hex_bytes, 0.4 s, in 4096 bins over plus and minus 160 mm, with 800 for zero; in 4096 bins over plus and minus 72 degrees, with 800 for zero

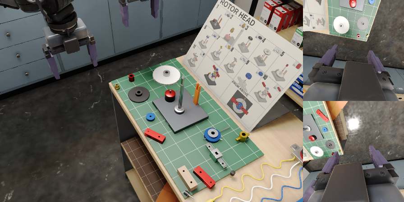R -207 492 557, 0 100 0, -88 0 -48, 94. L -39 490 792, 0 100 0, -88 0 -48, 94. Base. Camera 1619, 0 75 66, 100 0 0

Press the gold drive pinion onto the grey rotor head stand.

80080080080080080000080088B9118008008006CF7FC802800
